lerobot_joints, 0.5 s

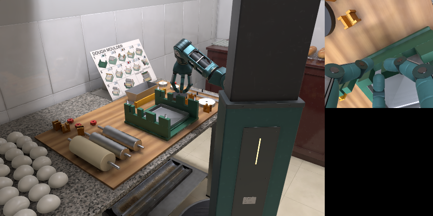R joints -49 -2 120 -36 -90 -128, 344 200 141, 8 4 -100, -98 19 -7, 18, tips 0 -18 153, 15 9 152, -15 9 153. Torso joints 732. Base. Camera -877 320 644, 90 -2 -44, -3 -100 -1
{"j1.pos": -49.4, "j2.pos": -2.1, "j3.pos": 120.1, "j4.pos": -35.9, "j5.pos": -90.0, "j6.pos": -128.1, "grip.pos": 12, "thumb_x.pos": 0.0, "thumb_y.pos": -17.6, "thumb_z.pos": 153.0, "index_x.pos": 15.0, "index_y.pos": 8.6, "index_z.pos": 152.1, "middle_x.pos": -15.1, "middle_y.pos": 8.7, "middle_z.pos": 152.7, "t1.pos": 731.7, "forward.pos": 0.0, "left.pos": 0.0, "turn_left.pos": 0.0}

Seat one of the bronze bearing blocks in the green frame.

{"j1.pos": -38.9, "j2.pos": 10.3, "j3.pos": 92.2, "j4.pos": -39.9, "j5.pos": -91.5, "j6.pos": -107.3, "grip.pos": 13, "thumb_x.pos": 0.0, "thumb_y.pos": -17.8, "thumb_z.pos": 153.4, "index_x.pos": 15.2, "index_y.pos": 8.4, "index_z.pos": 151.5, "middle_x.pos": -15.2, "middle_y.pos": 8.4, "middle_z.pos": 152.8, "t1.pos": 731.7, "forward.pos": 0.0, "left.pos": 0.0, "turn_left.pos": 0.0}
